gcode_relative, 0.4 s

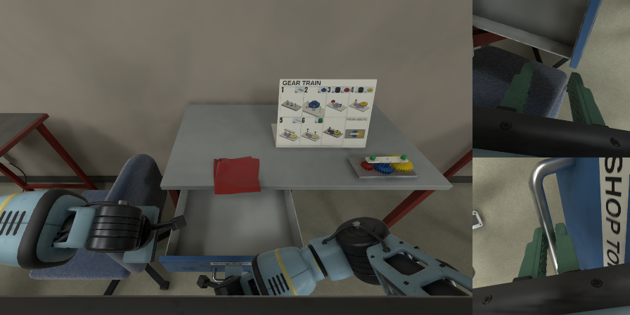R 285 7 694, 37 0 -93, 93 0 37, 12. L 336 202 915, 34 0 -94, -94 1 -34, 41. Base. Head 0 45. Camera 117 0 1428, 71 0 -71, 0 -100 0

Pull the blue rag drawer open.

T1 G91 G1 X-77.5 Y-0.1 Z0.4 A0.0 B5.1 C0.1 S0.4
